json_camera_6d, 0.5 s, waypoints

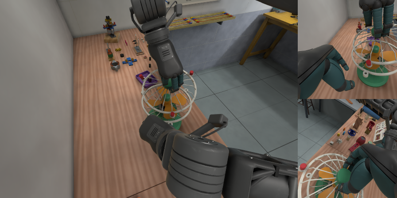R 70 -57 449, 9 47 88, 38 80 -47, 39, tips 15 13 125, 24 67 125, 6 68 126, -11 43 55. L 43 97 408, 27 34 90, 78 47 -41, 18, tips 15 -24 125, 15 -70 125, 6 -43 74, -10 -40 66. Base. Camera 560, -1 -64 -76
{"right": {"position": [0.070, -0.057, 0.449], "rotation": [0.920, -0.376, 0.108, 0.381, 0.799, -0.466], "gripper": 0.039, "thumb": [0.015, 0.013, 0.125], "index": [0.024, 0.067, 0.125], "middle": [0.006, 0.068, 0.126], "ring": [-0.011, 0.043, 0.055]}, "left": {"position": [0.043, 0.097, 0.408], "rotation": [0.564, -0.814, 0.143, 0.781, 0.469, -0.412], "gripper": 0.018, "thumb": [0.015, -0.024, 0.125], "index": [0.015, -0.070, 0.125], "middle": [0.006, -0.043, 0.074], "ring": [-0.010, -0.040, 0.066]}, "base": [0.000, 0.000, 0.000]}

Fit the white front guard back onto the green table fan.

{"right": {"position": [0.072, -0.058, 0.451], "rotation": [0.904, -0.110, 0.413, 0.390, 0.608, -0.692], "gripper": 0.024, "thumb": [0.016, 0.028, 0.123], "index": [0.023, 0.061, 0.124], "middle": [0.005, 0.061, 0.123], "ring": [-0.011, 0.043, 0.055]}, "left": {"position": [0.044, 0.096, 0.409], "rotation": [0.563, -0.814, 0.141, 0.781, 0.469, -0.412], "gripper": 0.018, "thumb": [0.015, -0.024, 0.125], "index": [0.015, -0.070, 0.125], "middle": [0.006, -0.043, 0.073], "ring": [-0.010, -0.040, 0.065]}, "base": [0.000, 0.000, 0.000]}
